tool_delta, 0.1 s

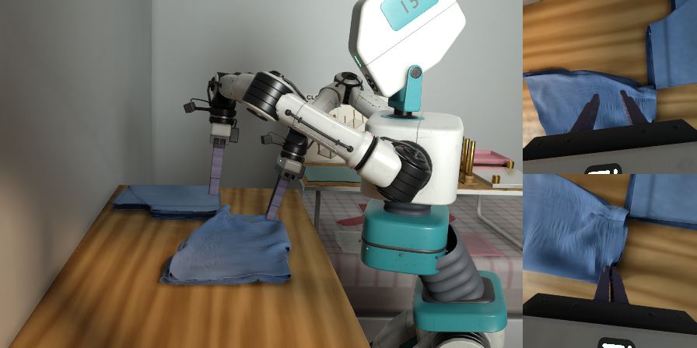R 44 487 1673, -29 95 -10, -11 7 99, 4. L -104 387 1548, -8 99 -9, -5 9 99, 50. Base. Camera 1288, 1 22 98, 100 -4 0

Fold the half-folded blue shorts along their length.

R488500500500499500496 L500500500 B500500500
